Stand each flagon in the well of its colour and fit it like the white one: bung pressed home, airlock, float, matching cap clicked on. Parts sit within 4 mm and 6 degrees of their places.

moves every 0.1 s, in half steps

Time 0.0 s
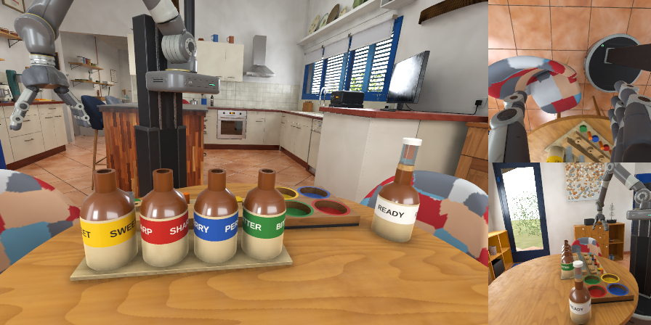C517 R341527455500600500563500577153t500408676i530590678m500590678r470590678e394378478

hold
B505500500
B514500500
B521500500
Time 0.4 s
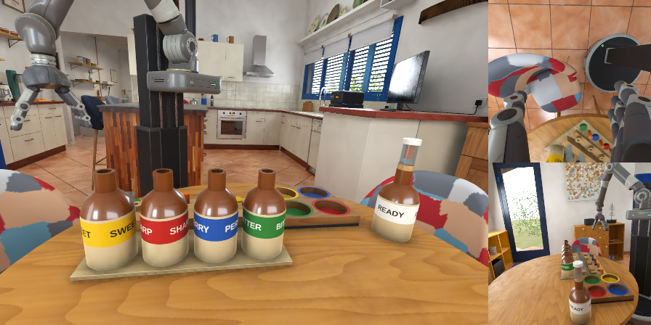C517 R342527454500600500564500577153t500408676i530590678m500590678r470590678e396378476

B519500500
hold
hold
hold
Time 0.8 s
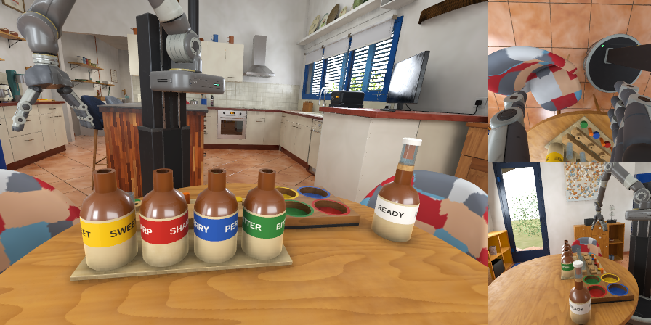C517 R346527451500600500564500577153t500408676i530590678m500590678r470590678e401378473

hold
hold
hold
hold
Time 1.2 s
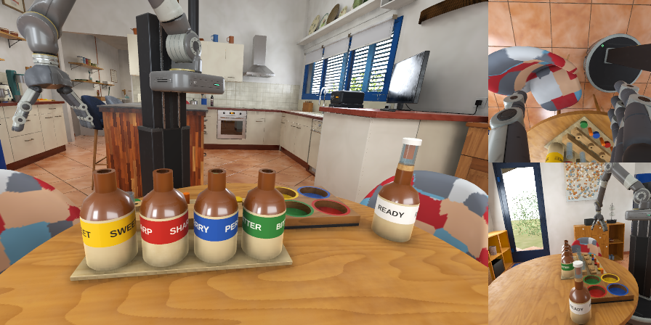C517 R346527450500600500563500577153t500408676i530590678m500590678r470590678e400378473

Ri500502499r500502499
Ri500509496r500509496
Ri500517491r500517491
Ri500523488r500523488
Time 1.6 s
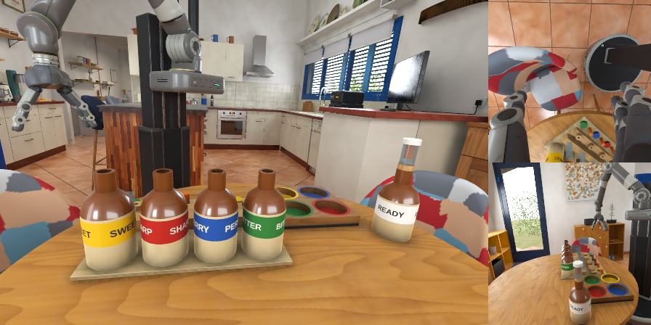C517 R347527450500600500563500577153t500408676i530602673m500590678r470602673e400378473

Ri500519488r500519488
Ri500516489r500516489
Ri500506495r500506495
Ri500507494r500507494
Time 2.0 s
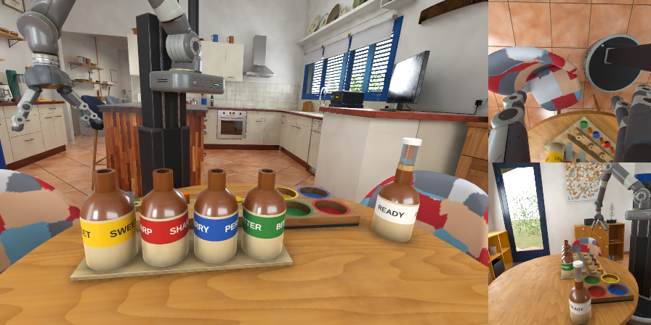C517 R347527450500600500563500577153t500407676i530618663m500590678r470618663e400378473

Ri500505496r500505496
R506496494t500507500i500506494m500494500r500506494
R519486479500496500500t500512500m500488500
R535480461500492500500t500511500m500489500
R554482439500486500500t500509499m500490499
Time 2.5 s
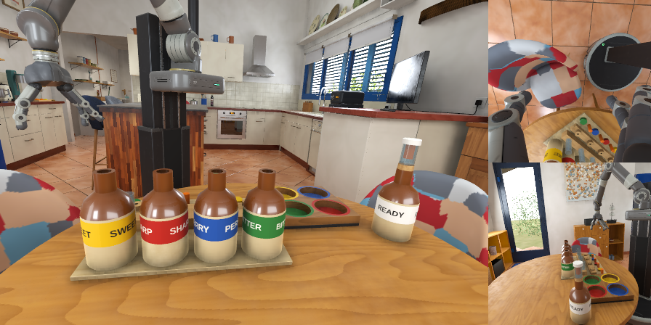C517 R351524446500600500561500579138t500418677i530619662m500579679r470619662e404377473

R570488421502482501500t500507499m500490499
R576492415502478499500t500507500m500489500e545502476
R578494411501476498500t500507500m500488500e538506478
R575494412501474498500t500507500m500488500e541508477
